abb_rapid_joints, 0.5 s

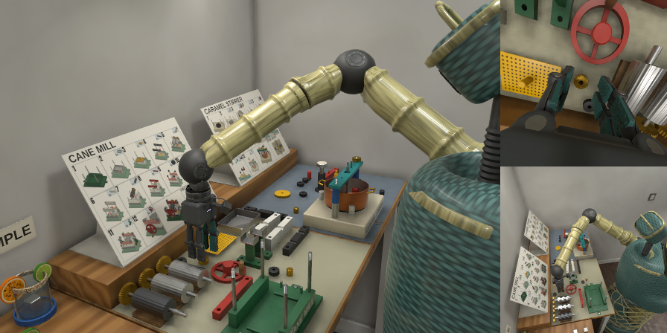R joints 124 -6 62 92 -52 -63 54, 605 292 51, 0 -1 -100, -44 90 -1, 43. Torso joints 512. Base. Camera -284 712 632, 79 -51 -34, -55 -83 -3
MoveAbsJ [124.2,-6.2,62.5,92.2,-52.3,-63.2,54.0], vmax, fine, tool0;
g_MoveTo 43.1;
Set_torso [512.2];
Set_base [0.0,0.0,0.0];

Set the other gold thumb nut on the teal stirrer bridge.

MoveAbsJ [123.6,-6.6,61.5,92.1,-52.6,-62.2,54.2], vmax, fine, tool0;
Set_base [0.1,0.0,0.0];
